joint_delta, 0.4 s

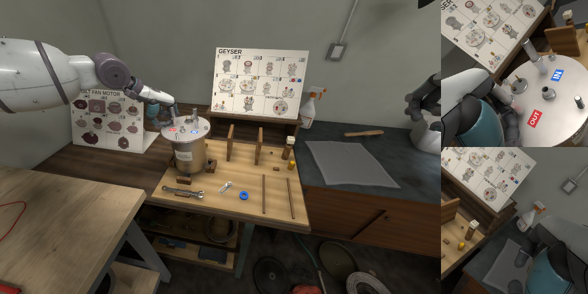R joints 143 80 -93 119 -94 73 -151, 636 -385 371, 0 1 -100, 98 19 0, 11, tips 24 36 133, 26 80 136, 9 54 93. L joints 142 68 -115 107 94 -47 4, 735 326 224, 1 1 -100, -83 56 0, 0, tips 25 -45 132, 29 -60 133, 9 -56 79. Torso joints 415. Base. Head 11 40. Camera 225 16 578, 76 14 -64, 19 -98 0

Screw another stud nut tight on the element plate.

R500499500498500500500501t500500500m500500499 L491496509485539494444500t502483493i502511493m500501500 B500500500
